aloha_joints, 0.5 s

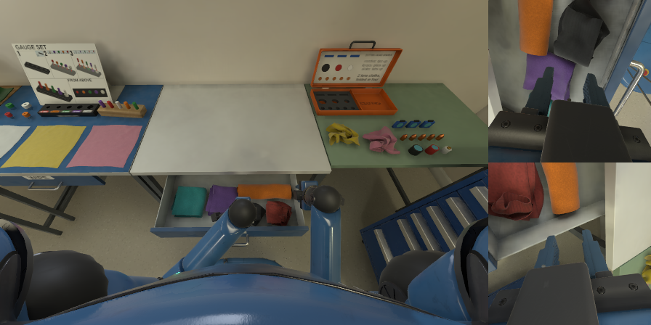R joints 1 -17 141 1 -95 -91, 401 -218 840, 48 0 -88, 88 0 48, 36. L joints -49 -8 129 -16 -107 -48, 341 2 808, 35 0 -94, -94 0 -35, 44. Torso joints 585. Base. Head 0 56. Camera 101 0 1499, 56 0 -83, 0 -100 0
[-0.860, -0.132, 2.246, -0.277, -1.860, -0.830, 0.47, 0.015, -0.299, 2.456, 0.011, -1.656, -1.586, 0.38, 0.585, 0.000, 0.000, 0.000, -0.001, 0.979]

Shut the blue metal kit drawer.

[-0.869, -0.183, 2.308, -0.316, -1.833, -0.835, 0.47, 0.015, -0.299, 2.456, 0.011, -1.656, -1.586, 0.38, 0.585, 0.000, 0.000, 0.000, -0.003, 0.978]
